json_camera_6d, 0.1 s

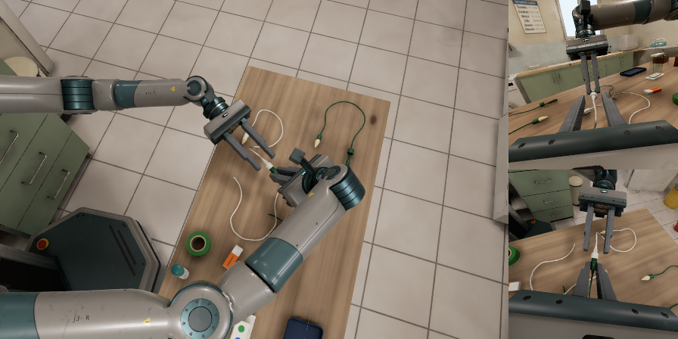R 62 13 908, -40 -8 91, 73 -63 26, 15. L 25 -25 923, 68 72 -14, -73 64 -25, 40. Camera 1742, 0 -38 -92
{"right": {"position": [0.062, 0.013, 0.908], "rotation": [-0.557, -0.770, -0.313, 0.728, -0.633, 0.262], "gripper": 0.015}, "left": {"position": [0.025, -0.025, 0.923], "rotation": [0.097, -0.271, -0.958, -0.728, 0.637, -0.253], "gripper": 0.040}}

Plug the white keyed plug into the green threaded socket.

{"right": {"position": [0.062, 0.013, 0.908], "rotation": [-0.557, -0.769, -0.313, 0.728, -0.634, 0.262], "gripper": 0.000}, "left": {"position": [0.024, -0.029, 0.914], "rotation": [0.095, -0.272, -0.958, -0.728, 0.637, -0.253], "gripper": 0.040}}
